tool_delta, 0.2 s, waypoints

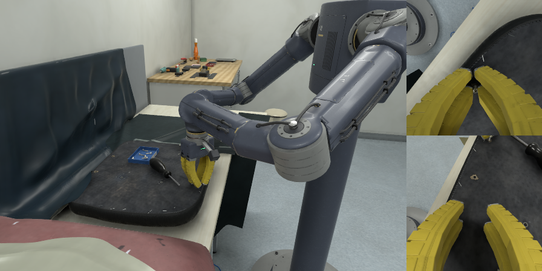R -3 468 954, 1 64 -77, -100 -3 -4, 31. L -10 477 738, 3 100 -4, -80 0 -60, 3. Camera 563, 0 39 92, 100 -1 0

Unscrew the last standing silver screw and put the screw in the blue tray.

R496499504501500501499 L497495505502500460508
